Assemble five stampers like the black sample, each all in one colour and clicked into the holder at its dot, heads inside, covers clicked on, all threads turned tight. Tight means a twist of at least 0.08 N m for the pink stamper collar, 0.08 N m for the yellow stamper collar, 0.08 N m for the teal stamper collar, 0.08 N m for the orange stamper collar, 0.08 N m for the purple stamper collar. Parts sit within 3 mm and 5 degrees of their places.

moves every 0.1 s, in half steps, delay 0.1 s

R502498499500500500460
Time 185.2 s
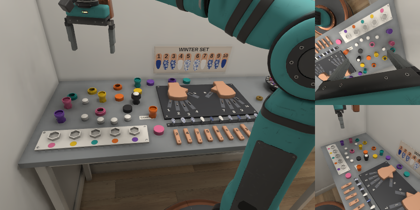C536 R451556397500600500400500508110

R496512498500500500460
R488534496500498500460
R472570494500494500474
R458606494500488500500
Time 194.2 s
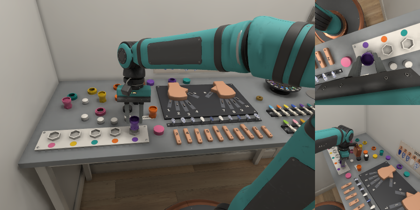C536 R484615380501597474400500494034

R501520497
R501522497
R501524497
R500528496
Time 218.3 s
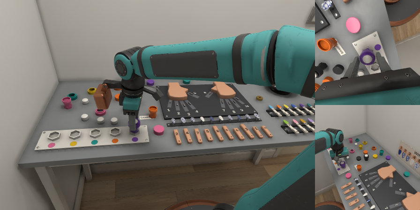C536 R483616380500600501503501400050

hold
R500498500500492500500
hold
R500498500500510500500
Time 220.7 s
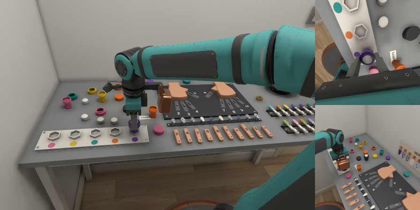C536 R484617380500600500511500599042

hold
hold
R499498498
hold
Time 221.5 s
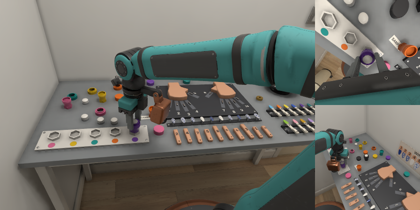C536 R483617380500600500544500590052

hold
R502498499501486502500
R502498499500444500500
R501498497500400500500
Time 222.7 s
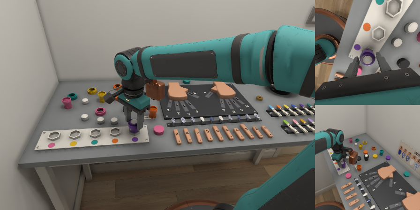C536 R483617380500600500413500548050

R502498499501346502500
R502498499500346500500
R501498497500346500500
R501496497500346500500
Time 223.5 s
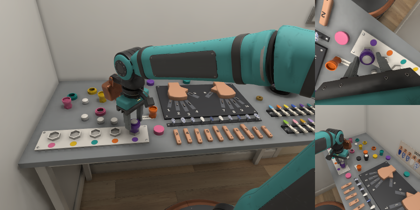C536 R483617380500600500458501409050

R502498499500452500488
hold
hold
hold
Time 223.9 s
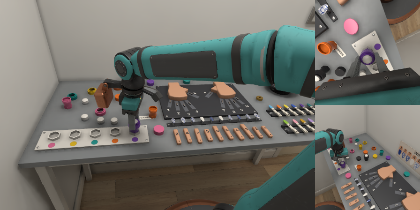C536 R483617380500600500487501401041

R501498497500520500500
R501498497501564502500
R501498497501606502500
R501500497501636502500
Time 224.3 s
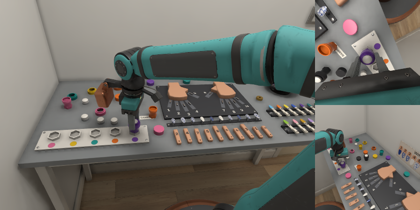C536 R483617380500600501471501404041

R501500497500648500500
R501500497500652500500
R501500497500652500500
R501500497501654502500
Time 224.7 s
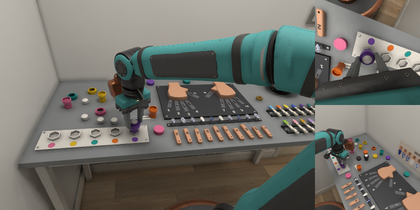C536 R483617380500600500412501452041

R501500497501654502500
R501500497501654502500
R499500498500654500500
R499500498498654501500
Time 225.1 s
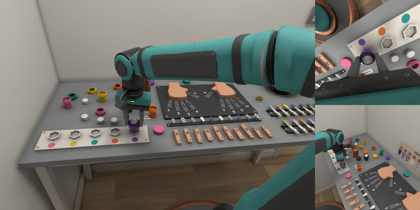C536 R484617380500600501405500532041

R499500498500654500500
R499500498501654502500
R499500498500654500500
R499500498501654502500
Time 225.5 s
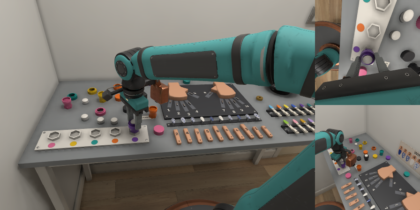C536 R484617380500600500458500591041

R499500498500632500500
R499498498500590500500
hold
hold
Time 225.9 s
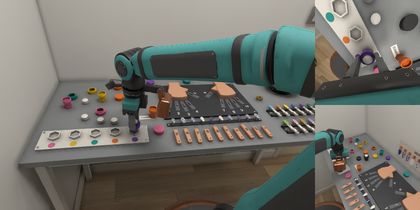C536 R483617380500600500521500598043

hold
hold
hold
R501498497501502502515
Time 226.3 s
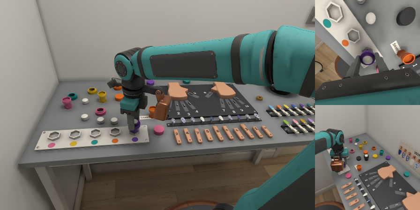C536 R483617380500600500526500597042

hold
hold
R502498499500502500500
R500486500
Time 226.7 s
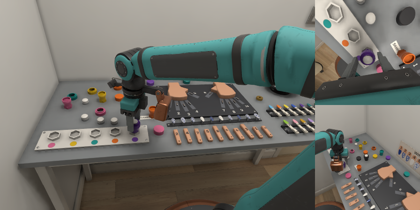C536 R483617380500600500527500596057

R501462502
R504438526501500502500
R511426569502500503500
R516432615502500506500
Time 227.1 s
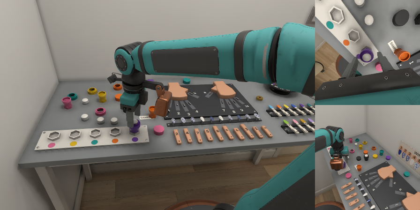C536 R484611382500600500527500596057

R521446652503500508500
R524462672504500510500
R527476680505500511500
R527486684506500513500
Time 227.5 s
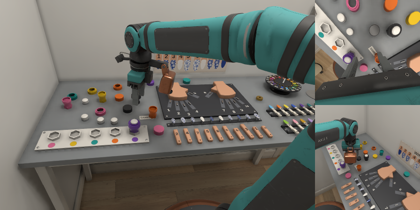C536 R487603408494600501527500596057

R526492685506500513500
R527498687506500513500
R527504687506500513500
R528514686506500513500
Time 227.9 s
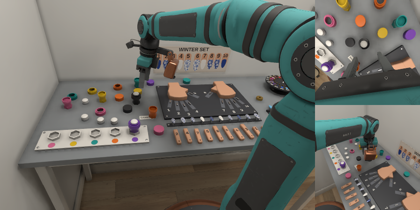C536 R490602437487599503527501596057

R527528684506502513500
R527544673506502513500
R522564654505502511500
R518576621505500508500
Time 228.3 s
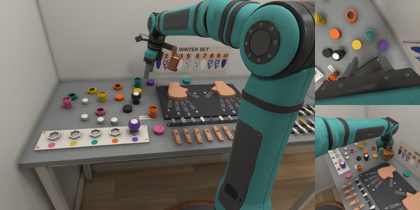C536 R493607461481598505527501596057

R513578580
R506564543
R505540518
hold
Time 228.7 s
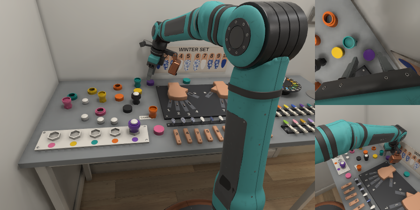C536 R495619474479598506527500596057

hold
hold
hold
R501510497
R502520496
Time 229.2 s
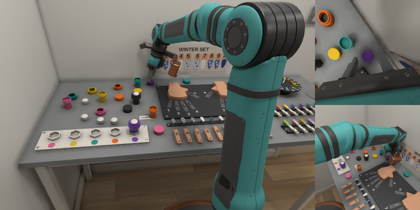C536 R495620474479597506527499596057

R502530496
R502534496
R502528496
R502522499
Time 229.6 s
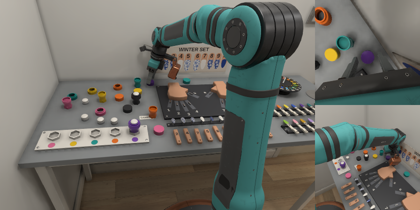C536 R495624474479597506527499596057

hold
hold
hold
R501498497500500500460
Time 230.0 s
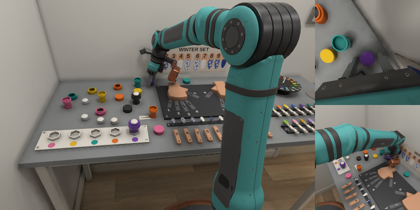C536 R495627474479597507527499596057

R501498497500500500460
R501498497500500500460
R502498499500500500490
R502498499500500500490
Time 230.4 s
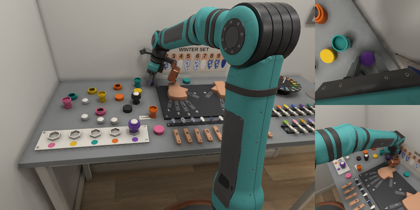C536 R495627474479598506527499596040

R502498499500500500490
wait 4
R501472494
R500444486
R495412456
R492394420
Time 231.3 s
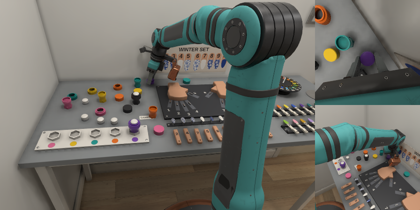C536 R495623473479598506527500596040

R486398381
R482414353
R479438333
R478458324498500501500
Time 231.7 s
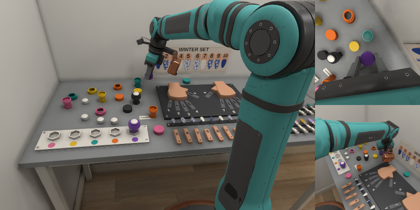C536 R492607453479598507527499596040

R478474320
R478486317
R478494317
R477500315
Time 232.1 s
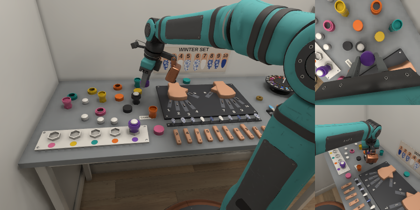C536 R489604429479597507527499596040

R477502315
R478504317
R479506326
R482510341
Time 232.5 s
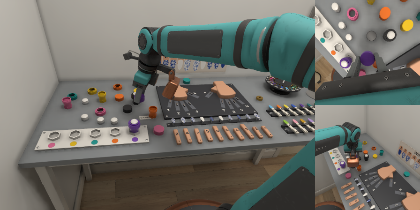C536 R485605398479597507527499596040

R484518375
R488524410
R494520449
hold
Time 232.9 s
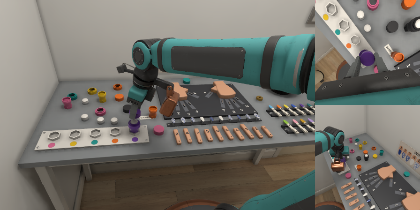C536 R483608381479597507527499596040

R498504489
hold
hold
hold
R501508497
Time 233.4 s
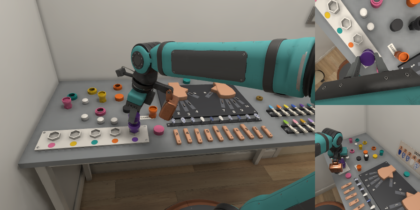C536 R483609380478597506527500596040

R499518498
R499524498
R499524498
R499524498
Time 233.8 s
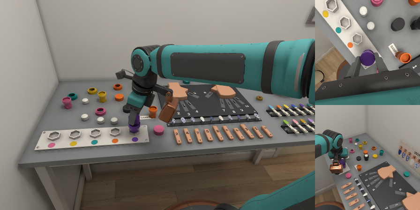C536 R483612380479597506527500596040

R499528498
R499528498
R499528498
R496528498
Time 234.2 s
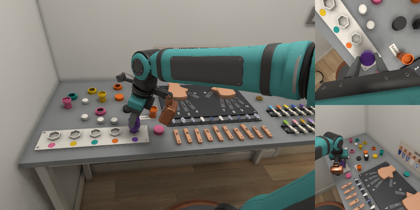C536 R483614381478597507527499596040

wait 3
R499516498
R499508498
R501502497
R501496497
R501494497
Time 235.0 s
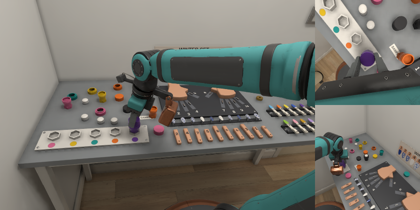C536 R483614381478597507527500596040

hold
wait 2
R501494497500500500514
hold
hold
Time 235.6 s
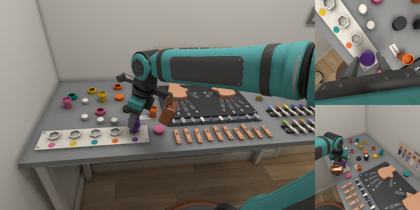C536 R483614380478597507527500596054

hold
R502488499
R502466499
R511446514500484496500
R527436539498460489500
